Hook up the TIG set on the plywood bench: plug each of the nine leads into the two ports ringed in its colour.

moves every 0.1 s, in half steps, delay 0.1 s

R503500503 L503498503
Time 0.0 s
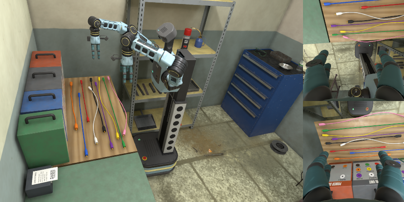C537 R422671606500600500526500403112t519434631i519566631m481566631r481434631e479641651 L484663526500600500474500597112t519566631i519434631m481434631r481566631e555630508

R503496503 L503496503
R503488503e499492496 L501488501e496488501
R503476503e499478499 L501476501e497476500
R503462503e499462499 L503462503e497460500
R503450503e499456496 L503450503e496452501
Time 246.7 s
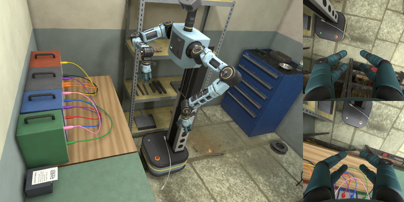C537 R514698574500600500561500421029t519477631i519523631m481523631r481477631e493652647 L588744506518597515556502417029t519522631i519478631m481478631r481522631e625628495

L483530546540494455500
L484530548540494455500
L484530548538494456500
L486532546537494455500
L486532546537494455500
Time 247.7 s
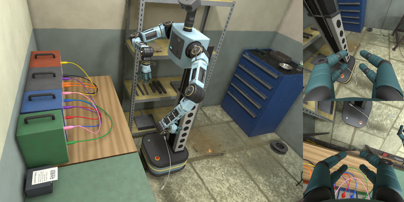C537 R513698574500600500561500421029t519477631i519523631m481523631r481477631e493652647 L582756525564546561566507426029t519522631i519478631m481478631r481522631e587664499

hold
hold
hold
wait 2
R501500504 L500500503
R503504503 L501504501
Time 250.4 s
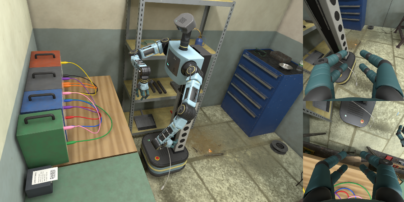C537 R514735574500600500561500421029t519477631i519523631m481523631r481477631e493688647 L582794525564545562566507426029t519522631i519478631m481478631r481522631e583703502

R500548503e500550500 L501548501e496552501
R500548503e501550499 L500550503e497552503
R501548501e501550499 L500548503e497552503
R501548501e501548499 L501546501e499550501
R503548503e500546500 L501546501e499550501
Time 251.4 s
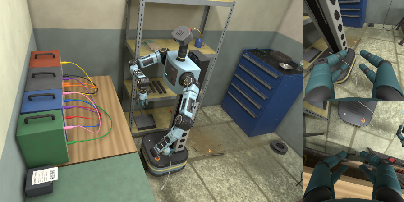C537 R514757574500600500561500421029t519477631i519523631m481523631r481477631e493710647 L582816525564545562566507426029t519522631i519478631m481478631r481522631e583724502

R501544501e500546497 L500544503e500548500
R501544501e499546499 L501544501e500548500
R501546501e500548500 L501546501e499550501
R500546503e500548500 L501546501e499548501
R501546504e500548500 L500546503e497550503
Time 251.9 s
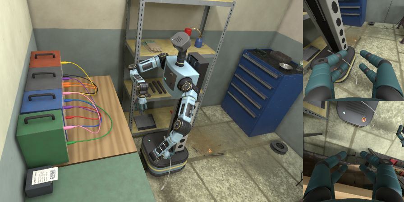C537 R514767574500600500561500421029t519477631i519523631m481523631r481477631e493720647 L582826525564545562566507426029t519522631i519478631m481478631r481522631e583735502

R501544504e500546500 L501544501e499546501
R501544501e499544499 L501544501e499546501
R501544501e500546497 L501544501e497546500
R501548501e500548497 L500546503e499550501
R501548501e500548500 L500546503e499550501
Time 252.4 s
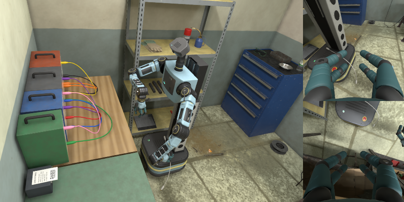C537 R513777574500600500561500421029t519477631i519523631m481523631r481477631e493731647 L582837525564545562566507426029t519522631i519478631m481478631r481522631e583745502

R500546503e500548500 L501546501e499550501
R500546503e500546500 L501546501e499548501
R501544501e500546500 L501544501e499548501
R501544501e500544500 L501544501e499546501
R501542501e499544499 L501542501e499546499
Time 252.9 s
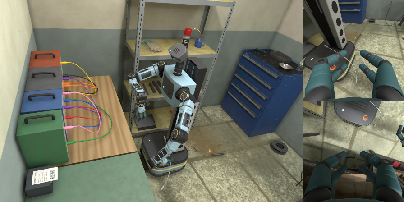C537 R513788574500600500561500421029t519477631i519523631m481523631r481477631e493741647 L582847525564545562566507426029t519522631i519478631m481478631r481522631e583756502

R501538501e499544499 L501538501e502542496
R500532503e499542499 L500532500e504536493
R501524501e499532499 L499524501e503530494
R503518503e499522499 L500516503e500520497
hold
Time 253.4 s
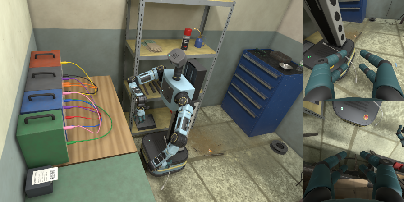C537 R513796574500600500561500421029t519477631i519523631m481523631r481477631e493750647 L582856525564545562566507426029t519522631i519478631m481478631r481522631e584765501

hold
hold
hold
R500504503 L501502501
R500508503e500508500 L501508501e497512503
R500516503e500516500 L501516501e499520501
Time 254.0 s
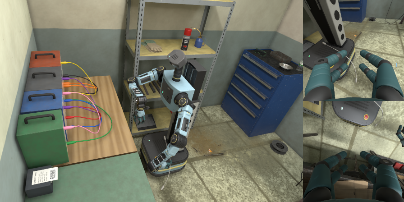C537 R514798574500600500561500421029t519477631i519523631m481523631r481477631e493752647 L582857525564545562566507426029t519522631i519478631m481478631r481522631e584766500

R501522501e501524499 L500522500e499528501
R501530501e501532499 L500530500e500534500
R501538501e501540499 L501536501e499540501
R501546501e500544500 L501544501e497548503
R501552501e500548500 L501552501e494554505
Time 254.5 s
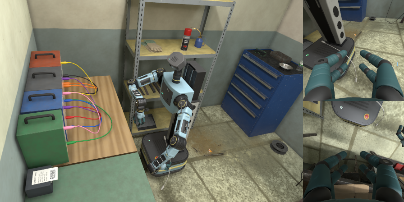C537 R514803574500600500561500421029t519477631i519523631m481523631r481477631e493757647 L582862525564545562566507426029t519522631i519478631m481478631r481522631e584771501

R500556503e500552500 L499556501e493558507
R500556503e500554500 L499556501e494558505
R500554503e500552500 L500554503e496556504
R501550501e501550499 L501550501e499552501
R501548501e501548499 L501548501e499550501
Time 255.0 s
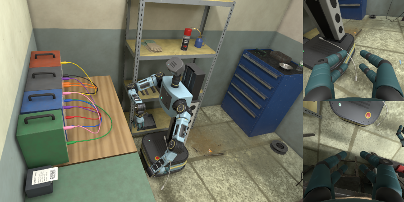C537 R514816574500600500561500421029t519477631i519523631m481523631r481477631e493769647 L582875525564545562566507426029t519522631i519478631m481478631r481522631e583784502

R501544501e501548499 L500544500e500548500
R501544501e500548500 L500544500e500548500
R501544501e499546499 L501544501e500548500
R501548501e500548500 L501548501e499550501
R499548501e500548500 L501546501e499550501
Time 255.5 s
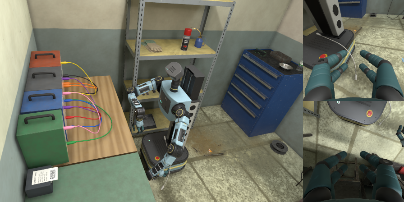C537 R514826574500600500561500421029t519477631i519523631m481523631r481477631e493780647 L582886525564545562566507426029t519522631i519478631m481478631r481522631e583794502

R499546501e500548500 L501546501e499548501
R500544503e500546500 L501544501e499548501
R501544501e500546500 L500546500e499548501
R501546501e500546500 L500546500e499548501
R501546501e499548499 L500546500e499548501
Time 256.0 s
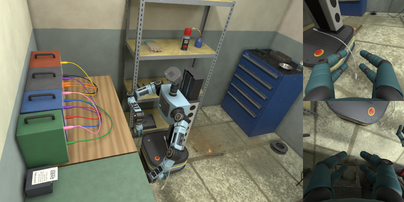C537 R514837574500600500561500421029t519477631i519523631m481523631r481477631e493790647 L582896525564545562566507426029t519522631i519478631m481478631r481522631e583805502

R501546501e500548500 L501546501e499548501
R501544501e500546500 L501542501e500546500
R501544501e500544500 L501542501e500546500
R501544501e500546500 L500544500e499548501
R501546501e500546500 L500546500e499550501
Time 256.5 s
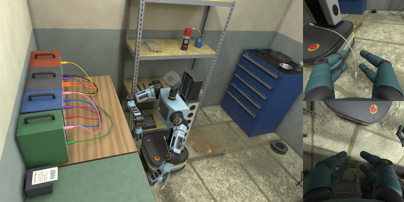C537 R514847574500600500561500421029t519477631i519523631m481523631r481477631e493800647 L582907525564545562566507426029t519522631i519478631m481478631r481522631e583815502

R500546500e500548500 L499546501e499550501
R499546501e500548500 L500546503e499548501
R500542503e500546500 L501542501e499544499
R501542501e500544500 L501542501e499544499
R501544501e499544499 L500542500e500546500
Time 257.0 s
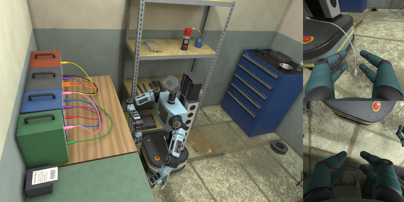C537 R513858574500600500561500421029t519477631i519523631m481523631r481477631e493811647 L582917525564545562566507426029t519522631i519478631m481478631r481522631e583826502

R501546501e499546499 L500544500e500548500
R501548501e500548500 L500546500e499550501
R500546500e500548500 L501546501e499548501
R500546500e500548500 L501548501e497550503
R500544500e500548500 L500544500e500548500
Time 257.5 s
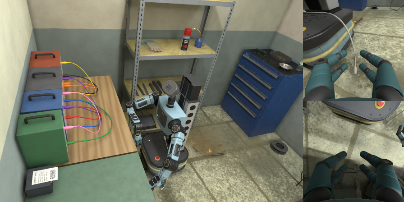C537 R514868574500600500561500421029t519477631i519523631m481523631r481477631e493821647 L582927525564545562566507426029t519522631i519478631m481478631r481522631e583836502

R501546501e500548500 L500544500e500548500
R500546503e500546500 L500544500e500548500
R500548503e500548500 L501548501e497550503
R501546501e500546500 L501546501e499548501
R501544501e500546500 L500544500e499548501
